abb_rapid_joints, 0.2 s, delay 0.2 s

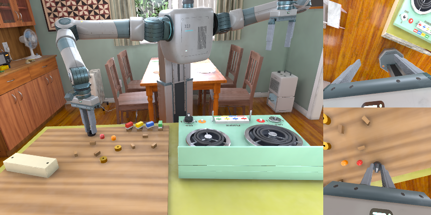R joints 75 112 -106 114 -97 61 57, 236 -667 33, 0 0 -100, -81 -58 0, 28. L joints 109 54 -86 125 -70 99 -107, 459 261 330, 0 0 -100, 0 -100 0, 128. Torso joints 779. Base. Camera 1165 -752 507, -82 40 -40, 46 89 -5
T_ROB_R: MoveAbsJ [75.4,112.3,-105.8,114.0,-97.5,60.7,57.3], vmax, fine, tool0;
T_ROB_R: g_MoveTo 27.7;
T_ROB_L: MoveAbsJ [109.0,54.5,-86.3,125.4,-69.8,98.9,-107.2], vmax, fine, tool0;
T_ROB_L: g_MoveTo 128.0;
Set_torso [779.0];
Set_base [0.0,0.0,0.0];

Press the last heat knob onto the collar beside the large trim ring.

T_ROB_R: MoveAbsJ [75.4,112.2,-105.8,114.0,-97.4,60.7,57.4], vmax, fine, tool0;
T_ROB_R: g_MoveTo 0.0;
Set_base [-0.1,0.1,0.0];
